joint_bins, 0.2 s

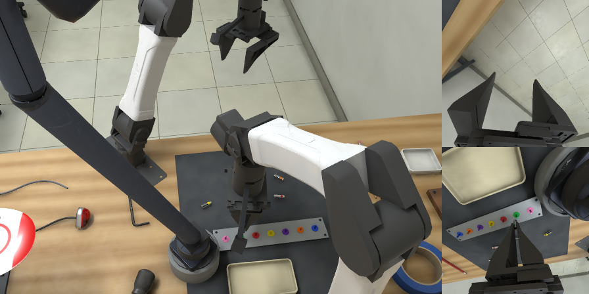R joints 77 5 114 56 92 31, 105 -33 51, 6 7 -100, -71 70 1, 7. L joints 0 27 72 83 89 2, 398 294 118, -3 -2 -100, -4 100 -2, 75. Camera -226 -295 780, 46 46 -76, 73 -69 2

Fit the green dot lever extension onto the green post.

130 130 127 128 128 130 6 128 128 128 128 128 128 255
